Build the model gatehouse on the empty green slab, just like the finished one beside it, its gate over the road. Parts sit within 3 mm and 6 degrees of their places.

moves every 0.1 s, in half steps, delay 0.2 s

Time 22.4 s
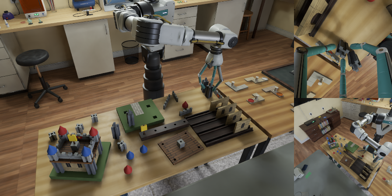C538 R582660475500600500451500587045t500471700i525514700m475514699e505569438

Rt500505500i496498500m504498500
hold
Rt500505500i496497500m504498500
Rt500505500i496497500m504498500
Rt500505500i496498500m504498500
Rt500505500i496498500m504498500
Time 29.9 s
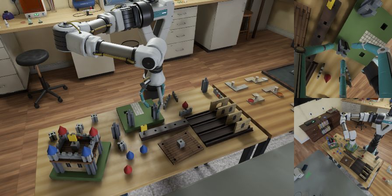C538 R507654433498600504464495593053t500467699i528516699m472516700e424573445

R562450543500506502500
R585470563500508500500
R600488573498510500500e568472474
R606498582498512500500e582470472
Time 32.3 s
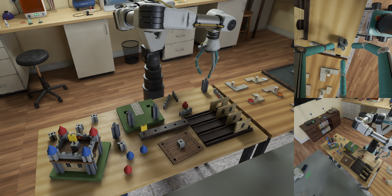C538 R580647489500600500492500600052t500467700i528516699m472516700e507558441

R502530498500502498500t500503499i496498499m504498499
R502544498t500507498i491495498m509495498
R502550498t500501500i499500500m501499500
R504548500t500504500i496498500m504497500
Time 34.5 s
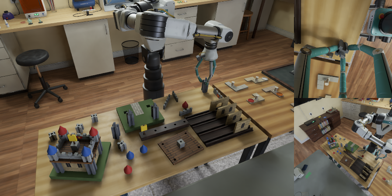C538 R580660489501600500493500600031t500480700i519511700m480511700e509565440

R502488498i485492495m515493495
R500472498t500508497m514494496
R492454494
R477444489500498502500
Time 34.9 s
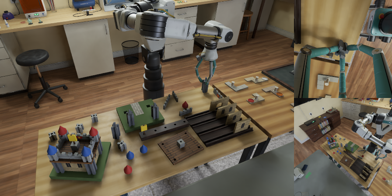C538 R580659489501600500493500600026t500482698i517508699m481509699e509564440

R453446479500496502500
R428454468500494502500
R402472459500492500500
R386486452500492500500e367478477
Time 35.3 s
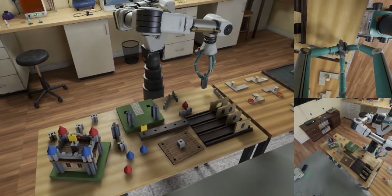C538 R576650488501600500492500600025t500483698i517508699m481509699e503560439

R379496449502492502500
R377500447500492502500
R377502447500490502500
R377504447500490502500
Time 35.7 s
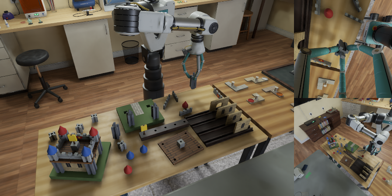C538 R557646480501600500487500599025t500483698i517508699m481509699e482557435

R377502449500490502500
R377502449500490502500e332516533
R377502449500490502500e333520547
R377502449500488502500e329530559
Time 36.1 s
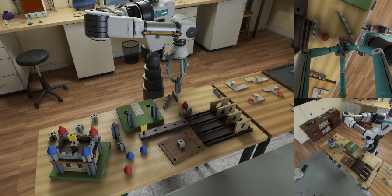C538 R535646471501600500482500598025t500483698i517508699m481509699e455560435

R377504449500490502500e334540573
R377502447500490502500e337542587
R377502449500490502500
R379502449500490502500
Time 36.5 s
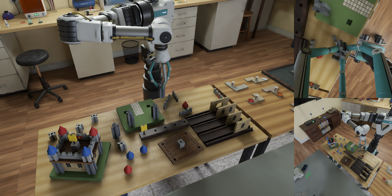C538 R513646462501600500475500597025t500483698i517508699m481509699e428565444

R383502450500492502500
R386502452500492502500t500505499i484494495m515495496
R398502456500494502500
R408506461500494502500
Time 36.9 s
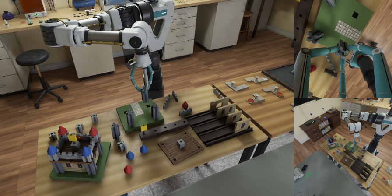C538 R491646453501600500470500595025t500483698i517508699m481509699e405574459

R426514468
R443524473500496502500
R465532482
R483536489
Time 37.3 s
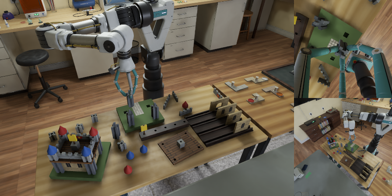C538 R474647446501600500466500594026t500482698i517508699m481509699e392582473

R496526496498500502500
hold
hold
hold
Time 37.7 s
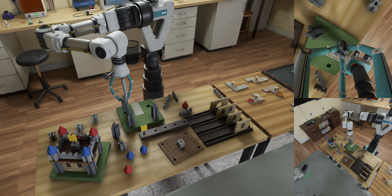C538 R469652444500600500465500594026t500482698i517508699m481509699e390584477

hold
R502504498506496502500
R502508498510494503500
hold
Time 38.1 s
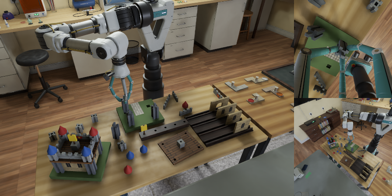C538 R469653444500600500465500594026t500482698i517508699m481509699e390584477

R502508498
R502506498
R502506498
R502506498
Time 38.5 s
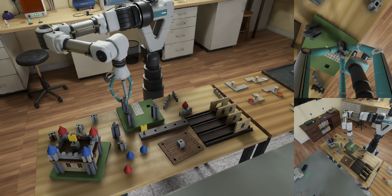C538 R469654444499600504463496593026t500482698i517508699m481509699e391583475

R502506498
R502508500
R504508500
R504510500
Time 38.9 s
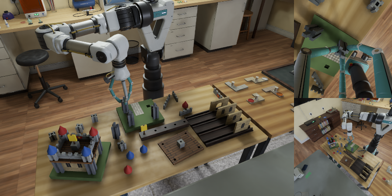C538 R469654444499600504463496593026t500482698i517508699m481509699e391583475

R504512498
R502512498
R502510498
hold
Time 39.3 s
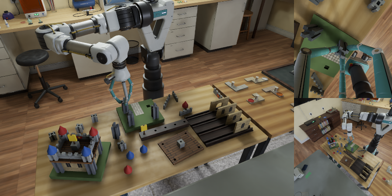C538 R469656444499600504463496593026t500482698i517508699m481509699e391583475

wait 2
Rt500504499i488496496m512497496
Rt500501500i496499499m504499499
Rt500499500i501500500m499500500
Rt500499500i501501500m499501500
Rt500498500i501501500m499501500
Rt500497500i502501500m498501500
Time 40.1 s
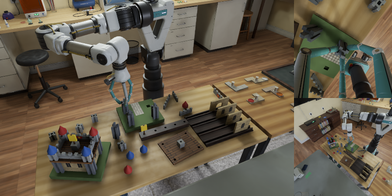C538 R469657444499600504463496593028t500482698i519509699m480509699e391584475

Rt500493500i505504500m495503500
Rt500486501i509506500m492506500
R504504498t500485501m494505500
Rt500487501i504504500m497504500
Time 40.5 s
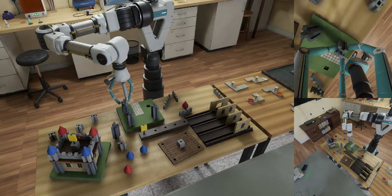C538 R469657444499600504463496593037t500476698i522511700m476511699e391584475

R502502498t500497500
R502488498t500503500i500501500
R502474498t500505500
R504456498
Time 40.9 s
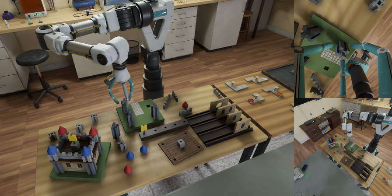C538 R469657444499600504463496593055t500463699i528516700m472516699e391584475

R502446494
R501436480500506500500
R496436462500516500500
R492452433498528500500
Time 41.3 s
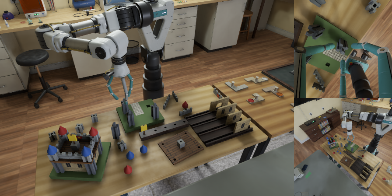C538 R469649444499600504463496593052t500467699i528516700m472516699e391583475

R487474409498536502500
R482490393498542502500
R482498387496542502500
R482502393496540502500
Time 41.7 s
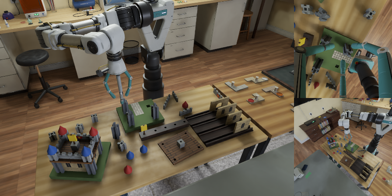C538 R467641432500600503479497598052t500467699i528516700m472516699e393581472

R483504403496536500500
R486512417496530500500
R490520431496524500500
R494532454496518502500
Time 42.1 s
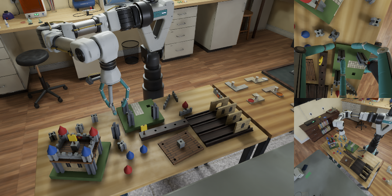C538 R464641414500600502502498600052t500467699i528516700m472516699e397579467

R499538472498512502500
R501530488498506500500
hold
hold
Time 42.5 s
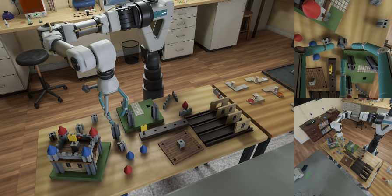C538 R462646406500600501513499599052t500467699i528516700m472516699e399579464

hold
hold
R504514500500502502500i499499500m501500500
R504528500t500505499i493496498m507496498
R504542500t500502500i498499500m502499500
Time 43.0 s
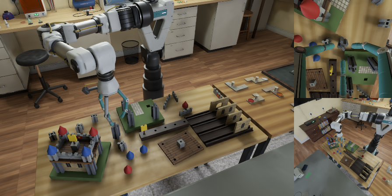C538 R462647406500600500513500599052t500467699i528516700m472516699e399579464

R502548498t500502500i497498500m502499500
R502548498t500506499i493496499m506496499
R502542498t500501500i498499500m501499500
R502534498i502501501m499501501
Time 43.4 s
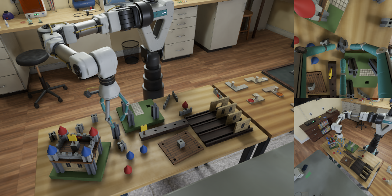C538 R462653406500600500514500599045t500470699i525514699m475514699e399580464

R502528500t500497501i505503501
hold
hold
hold
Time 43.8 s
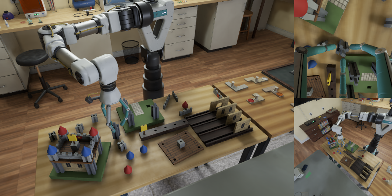C538 R462659406500600500514500599043t500471699i524514700m476514700e399581464

hold
hold
hold
hold
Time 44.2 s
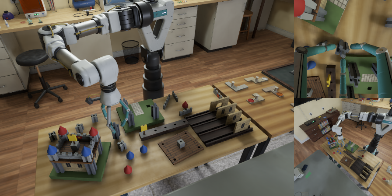C538 R462660406500600500514500599045t500471699i525514699m476514700e399581464

hold
hold
hold
hold
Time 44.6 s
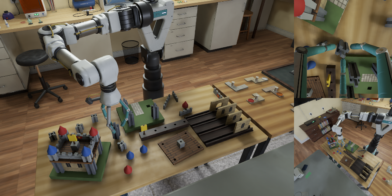C538 R462660406500600500514500599045t500471699i525514699m476514700e399581464

Rt500504500i497498500m504498500
Rt500505500i496498500m505497500
Ri496498500
Rt500505500i496498500m505497500
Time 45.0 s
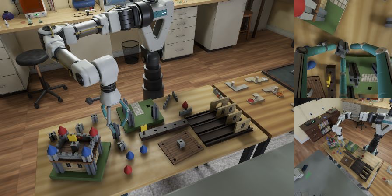C538 R462660406500600500514500599041t500473699i523513699m477514700e399581464

Rt500505500i496498500m505497500
Ri496497500m505497500
Rt500501500i498499500m503498499
Rt500504498i493496497m508495497
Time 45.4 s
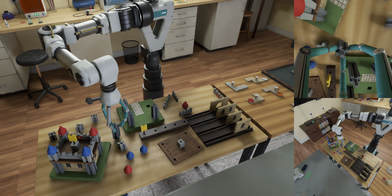C538 R462659406500600500514500599031t500479700i520512700m482511700e399581464

Rt500509497i487494495m513493495
Rt500511497i485493495m515492495
R502498498t500510497i486493495
R502486498i486493496m514492495
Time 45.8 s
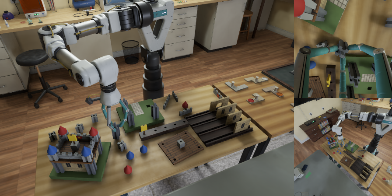C538 R462660406500600500514500599028t500480699i519510699m483509700e399581464

R504470498500498500500
R504452500500496500500t500507498m515492495
R508438504500494500500
R511424511500492500500
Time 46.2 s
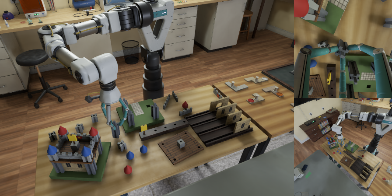C538 R462656406500600500513500599026t500482698i519510699m483509700e399581464

R519414521500488500500
R528406534500484502500
R541406550500482502500
R554418567502480500500
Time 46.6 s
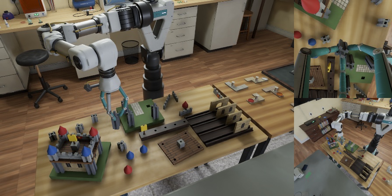C538 R464643409500600500508500600026t500482698i519510699m483509700e399579465

R564434582502480500500
R571454592502478500500
R575472596500478500500
R577488600502478500500i486494495m516494494
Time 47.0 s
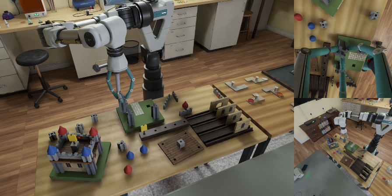C538 R473629421500600499496501600026t500482698i519510699m483509700e400577463

R579504600502478500500
R577522598502478500500
R573538592502478500500
R562556579502480500500i485495495m515493495
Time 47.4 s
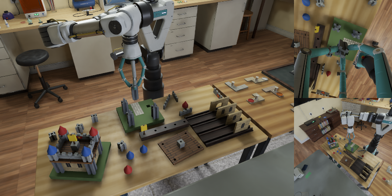C538 R486627438500600499483501599026t500482698i519509699m483509699e404575459

R551570563502482498500e504492494
R536580546502486498500e496496504
R524578531502488498500
R515574517
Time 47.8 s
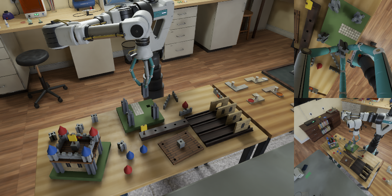C538 R496636451500600499471500596026t500482698i519510699m483509699e410574454

R510564507500494500500
R506552502500496500500
R504540502500496500500
R504524500
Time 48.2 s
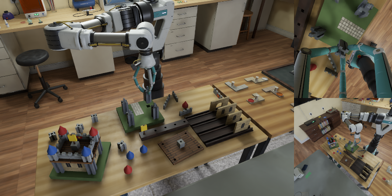C538 R498648455500600500467500594026t500482698i519510699m483509699e412575453

hold
hold
hold
R502504500i484495495
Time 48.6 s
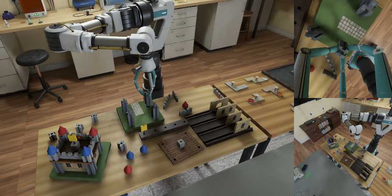C538 R498652455500600500466500594026t500482698i519510699m483509699e412576452

R502508500502502500500
R502510500502504502500
R504510500
R504508500
R504506500500502500500
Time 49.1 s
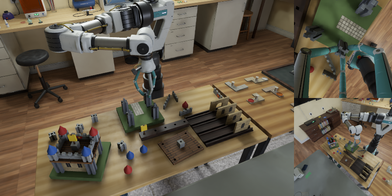C538 R498653455500600501467499594026t500482698i519510699m483509699e412577452

R502506498
R502506498
R502506498
R504508500i484495495m515495495
